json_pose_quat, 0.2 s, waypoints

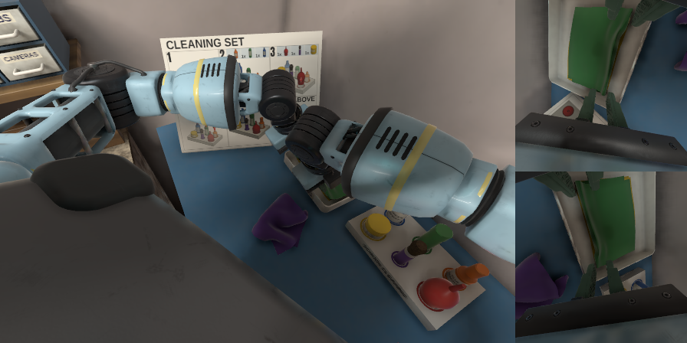R 532 89 49, 37 -19 -91, 81 -42 41, 20. L 589 193 50, 37 -19 -91, -81 42 -42, 20. Base. Head 36 52. Camera 188 44 484, 50 36 -79, 59 -81 0
{"right": {"position": [0.532, 0.089, 0.049], "rotation": [0.180, 0.835, 0.508, 0.112], "gripper": 0.020}, "left": {"position": [0.589, 0.193, 0.050], "rotation": [0.113, -0.507, 0.834, -0.183], "gripper": 0.020}, "base": [0.000, 0.000, 0.000], "head": [0.629, 0.908]}

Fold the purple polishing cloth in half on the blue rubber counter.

{"right": {"position": [0.521, 0.090, 0.068], "rotation": [0.167, 0.837, 0.509, 0.107], "gripper": 0.026}, "left": {"position": [0.578, 0.195, 0.069], "rotation": [0.108, -0.508, 0.837, -0.171], "gripper": 0.026}, "head": [0.627, 0.908]}
